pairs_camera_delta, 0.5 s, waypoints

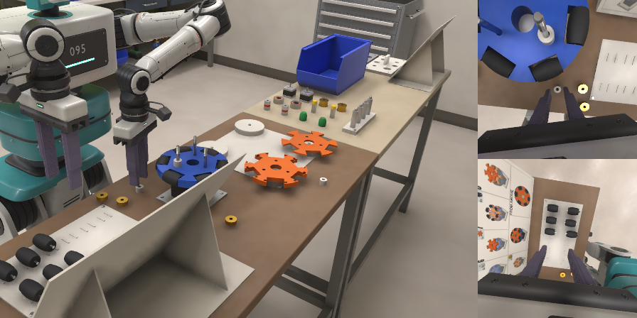R -333 33 873, -6 87 48, -83 -31 46, 55. L -255 45 1170, -6 87 48, -31 44 -84, 32. Base. Camera 1520, 6 -87 -48

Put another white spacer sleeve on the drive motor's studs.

L: position x=+0 y=+24 z=+12 rotation rx=-0.1 ry=+0.0 rz=-0.1 | base forward=+0 left=+0 turn_left=+0.0
